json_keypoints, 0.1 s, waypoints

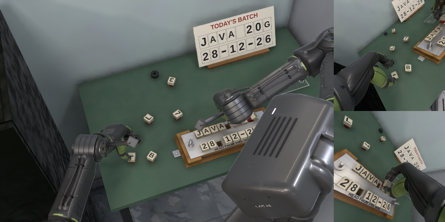R 370 -317 84, -11 -24 -96, 89 -46 1, 20, tips 15 29 124, 24 64 125, 7 64 125, -10 42 56, -22 42 51. L 516 -37 75, -19 -17 -97, -65 76 -1, 36, tips 15 -22 125, 24 -72 126, 6 -73 126, -10 -40 66, -21 -40 59. Base. Camera -29 304 1130, 43 -40 -81, -73 -68 -5
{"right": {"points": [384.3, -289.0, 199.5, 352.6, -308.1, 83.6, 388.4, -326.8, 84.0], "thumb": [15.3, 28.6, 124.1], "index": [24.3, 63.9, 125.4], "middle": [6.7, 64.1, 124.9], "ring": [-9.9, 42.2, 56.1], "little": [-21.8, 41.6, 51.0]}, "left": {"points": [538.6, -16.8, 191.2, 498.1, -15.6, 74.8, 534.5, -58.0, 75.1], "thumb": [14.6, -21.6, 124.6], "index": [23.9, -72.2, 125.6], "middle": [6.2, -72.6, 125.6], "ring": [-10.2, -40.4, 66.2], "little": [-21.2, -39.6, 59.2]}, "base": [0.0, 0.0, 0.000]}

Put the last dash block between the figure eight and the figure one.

{"right": {"points": [384.0, -287.5, 185.4, 356.9, -310.1, 70.0, 379.6, -322.2, 69.9], "thumb": [15.9, 39.1, 121.5], "index": [22.6, 58.9, 123.3], "middle": [6.4, 58.5, 122.9], "ring": [-10.2, 41.6, 56.2], "little": [-21.4, 41.6, 51.0]}, "left": {"points": [538.0, -15.8, 176.2, 498.0, -15.4, 59.7, 534.6, -57.5, 60.3], "thumb": [14.5, -21.7, 124.6], "middle": [6.2, -72.5, 125.6], "ring": [-10.2, -40.4, 66.3], "little": [-21.5, -39.6, 58.4]}, "base": [0.0, 0.1, 0.000]}
